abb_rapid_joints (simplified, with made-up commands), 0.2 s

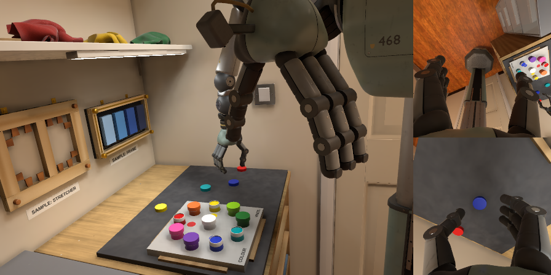R joints 36 118 -108 115 -20 -1 98, 74 -593 963, 0 1 -100, 96 -28 -1, 66, tips 0 -42 145, 23 41 146, 0 42 147, -23 41 146. L joints 125 6 -110 96 -70 33 -90, 485 -24 1264, 0 0 -100, 0 -100 0, 126, tips 0 76 145, 23 -74 147, 0 -74 147, -23 -74 147. Torso joints 920. Base. Camera 724 174 1357, -56 -79 -27, -80 60 -9
T_ROB_R: MoveAbsJ [35.6,117.9,-107.8,115.3,-19.6,-0.7,98.0], v10, fine, tool0;
T_ROB_R: g_MoveTo 66.4;
T_ROB_R: Set_thumb [0.0,-42.5,145.0];
T_ROB_R: Set_index [23.0,40.9,146.4];
T_ROB_R: Set_middle [0.0,41.6,146.9];
T_ROB_R: Set_ring [-23.0,40.8,146.2];
T_ROB_L: MoveAbsJ [124.8,6.0,-109.8,96.2,-70.5,32.7,-90.3], v10, fine, tool0;
T_ROB_L: g_MoveTo 126.1;
T_ROB_L: Set_thumb [0.0,75.7,144.9];
T_ROB_L: Set_index [23.0,-74.0,146.6];
T_ROB_L: Set_middle [0.0,-74.0,146.6];
T_ROB_L: Set_ring [-23.0,-74.0,146.6];
Set_torso [920.3];
Set_base [0.0,0.0,0.0];

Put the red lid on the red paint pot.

T_ROB_R: MoveAbsJ [38.7,119.4,-115.5,109.9,-15.6,3.7,102.1], v300, fine, tool0;
T_ROB_R: g_MoveTo 67.6;
T_ROB_R: Set_thumb [0.0,-42.9,145.0];
T_ROB_R: Set_index [23.0,40.7,146.4];
T_ROB_R: Set_middle [0.0,42.1,146.9];
T_ROB_R: Set_ring [-23.0,40.7,146.2];
T_ROB_L: MoveAbsJ [124.7,6.0,-109.8,96.2,-70.4,32.6,-90.2], v10, fine, tool0;
